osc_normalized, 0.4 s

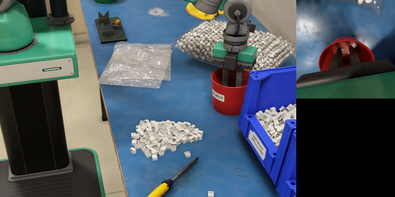R 302 604 39, 0 0 -100, 59 81 0, 23. Camera 1423 151 788, -83 16 -54, 20 98 -3

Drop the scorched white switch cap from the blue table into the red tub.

[0.000, 0.001, 0.333, 0.000, 0.000, 0.000, 0.59]
